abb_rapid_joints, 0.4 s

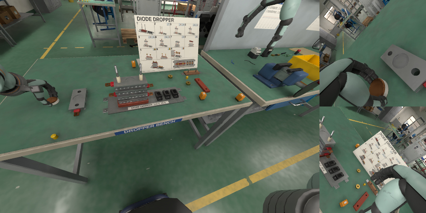R joints 102 105 -39 102 144 -114 57, 468 -370 322, 0 -1 -100, 98 21 0, 72, tips 13 -3 104, 20 82 105, 5 82 105. L joints 116 79 -101 103 88 -59 76, 631 269 55, 0 0 -100, -100 -1 0, 33, tips 13 -16 104, 20 -61 105, 6 -62 105. Torso joints 119. Base. Camera 236 -27 395, 60 -26 -76, -29 -95 9
T_ROB_R: MoveAbsJ [102.3,105.1,-38.5,101.7,143.9,-113.9,56.6], vmax, fine, tool0;
T_ROB_R: g_MoveTo 72.3;
T_ROB_R: Set_thumb [12.6,-3.1,104.4];
T_ROB_R: Set_index [20.1,81.7,105.3];
T_ROB_R: Set_middle [5.4,81.9,105.4];
T_ROB_L: MoveAbsJ [116.0,79.2,-101.2,103.4,88.2,-59.4,76.2], vmax, fine, tool0;
T_ROB_L: g_MoveTo 33.1;
T_ROB_L: Set_thumb [12.7,-16.0,104.1];
T_ROB_L: Set_index [20.1,-61.4,105.1];
T_ROB_L: Set_middle [5.7,-62.0,105.0];
Set_torso [118.9];
Set_base [0.0,0.0,0.0];

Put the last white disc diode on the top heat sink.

T_ROB_R: MoveAbsJ [102.1,105.2,-38.6,101.8,143.8,-113.5,56.4], vmax, fine, tool0;
T_ROB_R: Set_thumb [12.7,-3.0,104.4];
T_ROB_L: MoveAbsJ [126.2,72.4,-99.8,102.5,98.8,-70.8,82.9], vmax, fine, tool0;
T_ROB_L: g_MoveTo 18.2;
T_ROB_L: Set_thumb [13.7,-31.6,100.5];
T_ROB_L: Set_index [19.0,-52.7,103.3];
T_ROB_L: Set_middle [5.5,-53.2,102.4];
Set_base [-0.1,0.0,0.0];
